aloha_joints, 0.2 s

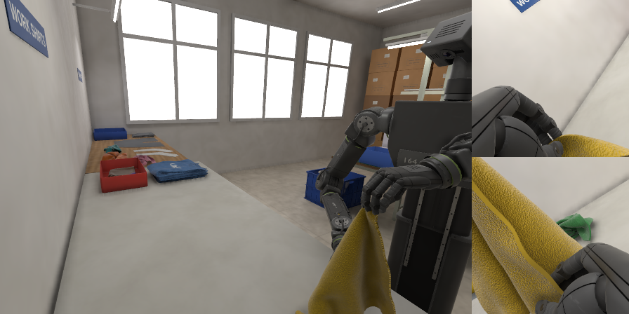R joints -8 29 -37 107 -54 -14 156, 441 -50 81, 41 88 -24, 91 -43 0, 1, tips 14 35 103, 18 49 105, 4 48 104, -10 44 102, -23 46 92. L joints 121 27 -129 124 13 -35 111, 497 -31 313, 33 -30 -90, -66 61 -44, 1, tips 13 -38 101, 18 -51 105, 3 -52 105, -11 -46 102, -23 -47 92. Torso joints 793. Base. Camera 981 114 514, -63 -74 -24, -77 64 3
[2.117, 0.476, -2.252, 2.157, 0.232, -0.619, 1.929, 0.02, 0.013, -0.038, 0.101, 0.018, -0.051, 0.105, 0.003, -0.052, 0.105, -0.011, -0.046, 0.102, -0.023, -0.047, 0.092, -0.139, 0.510, -0.641, 1.876, -0.948, -0.243, 2.719, 0.01, 0.014, 0.035, 0.103, 0.018, 0.049, 0.105, 0.004, 0.048, 0.104, -0.010, 0.044, 0.102, -0.023, 0.046, 0.092, 0.793, 0.000, 0.000, 0.000]

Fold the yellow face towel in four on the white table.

[2.128, 0.475, -2.255, 2.155, 0.247, -0.615, 1.929, 0.00, 0.015, -0.048, 0.097, 0.017, -0.041, 0.101, 0.004, -0.047, 0.103, -0.011, -0.046, 0.102, -0.023, -0.047, 0.092, -0.117, 0.537, -0.664, 1.886, -0.918, -0.265, 2.707, 0.00, 0.015, 0.050, 0.097, 0.017, 0.038, 0.101, 0.004, 0.045, 0.103, -0.010, 0.044, 0.102, -0.023, 0.046, 0.092, 0.793, 0.000, 0.000, 0.000]
